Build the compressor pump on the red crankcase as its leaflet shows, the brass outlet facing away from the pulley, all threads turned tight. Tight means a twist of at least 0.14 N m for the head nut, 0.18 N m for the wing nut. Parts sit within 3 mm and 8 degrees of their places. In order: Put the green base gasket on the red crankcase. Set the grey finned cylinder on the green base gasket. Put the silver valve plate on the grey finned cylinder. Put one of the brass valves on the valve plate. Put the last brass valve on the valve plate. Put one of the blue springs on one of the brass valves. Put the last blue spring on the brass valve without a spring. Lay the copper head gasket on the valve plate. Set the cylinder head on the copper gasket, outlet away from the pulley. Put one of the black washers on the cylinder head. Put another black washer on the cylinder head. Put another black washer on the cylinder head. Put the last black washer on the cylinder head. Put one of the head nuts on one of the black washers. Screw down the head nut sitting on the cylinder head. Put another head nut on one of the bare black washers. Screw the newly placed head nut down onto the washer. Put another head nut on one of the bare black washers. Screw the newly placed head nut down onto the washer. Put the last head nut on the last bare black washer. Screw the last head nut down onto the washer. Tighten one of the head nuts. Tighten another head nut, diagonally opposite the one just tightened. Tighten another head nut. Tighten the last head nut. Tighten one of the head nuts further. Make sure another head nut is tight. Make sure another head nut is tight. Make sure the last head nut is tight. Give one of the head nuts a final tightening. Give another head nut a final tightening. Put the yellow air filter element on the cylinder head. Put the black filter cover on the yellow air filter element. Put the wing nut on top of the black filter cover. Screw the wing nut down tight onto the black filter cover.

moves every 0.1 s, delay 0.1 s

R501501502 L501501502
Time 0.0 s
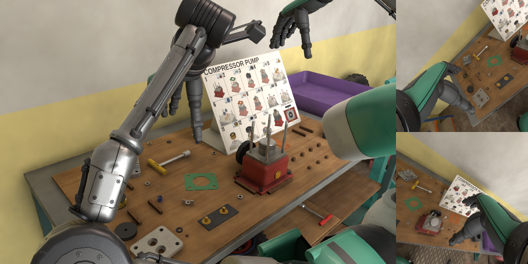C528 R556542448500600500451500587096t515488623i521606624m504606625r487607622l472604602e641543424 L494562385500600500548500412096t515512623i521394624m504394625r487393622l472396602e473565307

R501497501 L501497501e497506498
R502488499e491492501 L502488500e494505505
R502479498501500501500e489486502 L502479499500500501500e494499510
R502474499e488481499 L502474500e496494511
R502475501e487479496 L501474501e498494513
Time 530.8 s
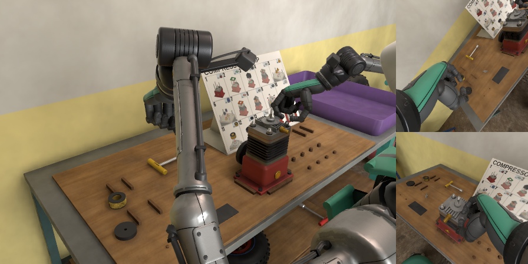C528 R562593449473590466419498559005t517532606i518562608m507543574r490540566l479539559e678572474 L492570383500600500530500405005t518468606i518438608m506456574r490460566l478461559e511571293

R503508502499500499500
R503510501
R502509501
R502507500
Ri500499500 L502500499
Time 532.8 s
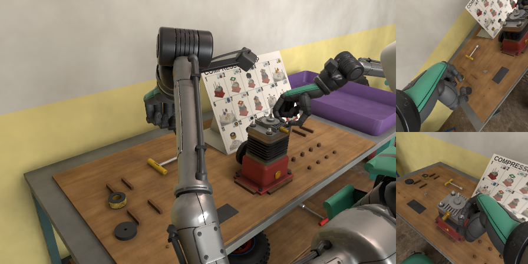C528 R562596450473590465419499559002t518534606i518559608m507543569r490541562l478540556e679573474 L492570383500600500530500405005t518468606i518438608m506456574r490460566l478461559e511572293

hold
R502503499
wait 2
Rt500503499i501495498
Rt501510495i502490494
Rt502517491i504484490m500501498r500501498l500501499
Rt502520488i504480487m500500497r500500497l501501498
Rt502520488m500500497r500500497l501501498
R501503499500501500500m500500497r500501497l500501498
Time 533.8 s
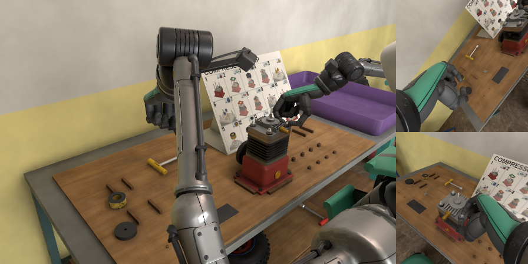C528 R562596450473590465419499559001t518535606i518559608m507544567r490541559l479540554e679573474 L492570383500600500530500405005t518468606i518438608m506456574r490460566l478461559e511572293

R501502499500505500500i504480486m500500497l500500498
R502502498500509500500m500501498r499501498l500501498
R502502498500512500500
R502502498500512500500
R501502498500512500500
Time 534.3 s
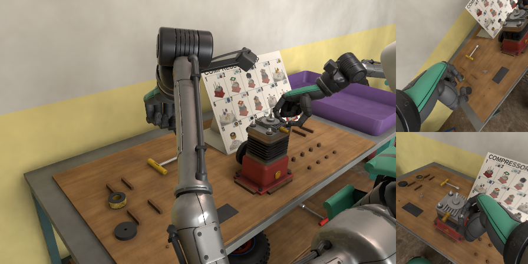C528 R562596450469590469428499569002t518535606i519558608m507545564r490542556l478542551e678572474 L492570383500600500530500405005t518468606i518438608m506456574r490460566l478461559e511572293

R501502498500513500500e483493505
R502502499500513500500
R502503499500513500500
R501503499500512500500
R501503499500512500500
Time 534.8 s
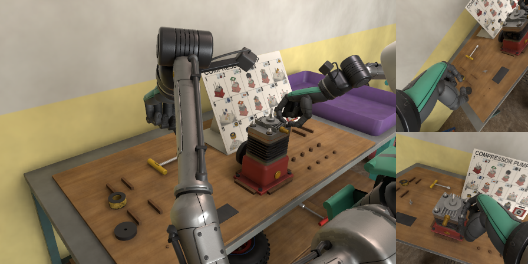C528 R562596450463590477444498583002t518535606i519558608m507545564r490542556l478542551e674570475 L492570382500600500530500405005t518468606i518438608m506456574r490460566l478461559e511571293

R501503499500510499500
R501502499500507499500
R501502499500505500500
R501503499500504500500
R501503499499504500500
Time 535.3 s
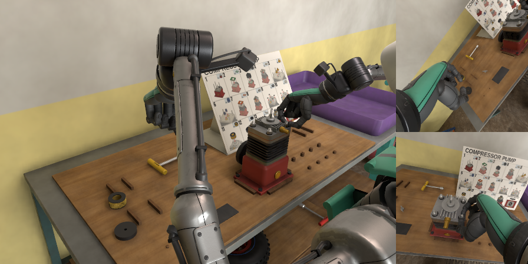C528 R562596450460590482456498590002t518535606i519559609m507545564r490542556l478542551e671569476 L492570383500600500530500405005t518468606i518438608m506456574r490460566l478461559e511571293

R501503499499504500500
R501503499500504500500
R501501500500500500500
hold
hold
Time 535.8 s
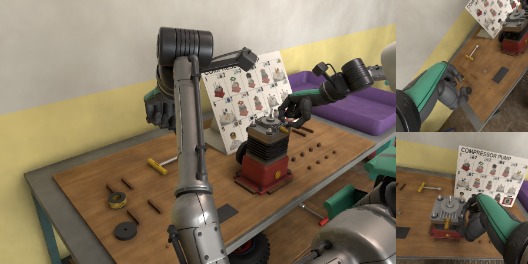C528 R562596450459590483459499591002t518535606i519558609m507545564r490542556l478542551e670569476 L492570383500600500530500405005t518468606i518438608m506456574r490460566l478461559e511572293

hold
hold
R502501500500504500500
R502501499500508500500
R502501499500510500500
R502501500500509500500
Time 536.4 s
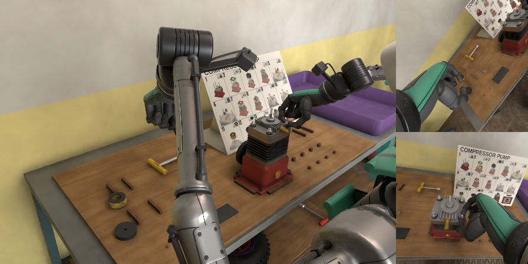C528 R562596450458590486465499594002t517535606i519559609m507545564r490542556l478542551e667568476 L492570382500600500530500405005t518468606i518438608m506456574r490460566l478461559e511571293

R502501500500506500500
hold
hold
R502501500500503500500
R502501500500505500500
